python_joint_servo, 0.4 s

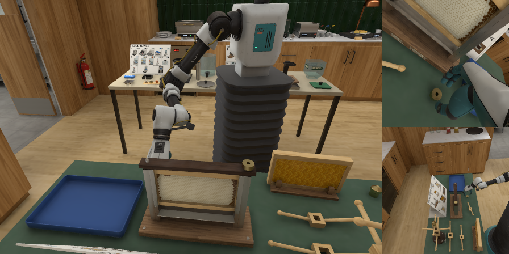R joints -10 41 102 25 -55 25, 412 -446 46, 0 0 -100, 98 -21 0, 42, tips 15 19 124, 24 76 126, 6 75 125, -10 40 60, -21 39 54. Torso joints 414. Base. Camera 1013 -397 599, -86 7 -50, 9 100 -2
arm.servo_j([-0.172, 0.714, 1.783, 0.437, -0.957, 0.433])
arm.gripper.move(0.042)
arm.move_thumb(0.015, 0.019, 0.124)
arm.move_index(0.024, 0.076, 0.126)
arm.move_middle(0.006, 0.075, 0.125)
arm.move_ring(-0.010, 0.040, 0.060)
arm.move_little(-0.021, 0.039, 0.054)
torso.move(0.414)
base.move(0.000, 0.000, 0.000)

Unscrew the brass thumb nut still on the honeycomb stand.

arm.servo_j([-0.184, 0.755, 1.822, 0.458, -0.977, 0.467])
arm.move_thumb(0.015, 0.018, 0.124)
arm.move_index(0.023, 0.076, 0.126)
arm.move_middle(0.006, 0.076, 0.125)
arm.move_ring(-0.010, 0.040, 0.065)
arm.move_little(-0.021, 0.040, 0.059)
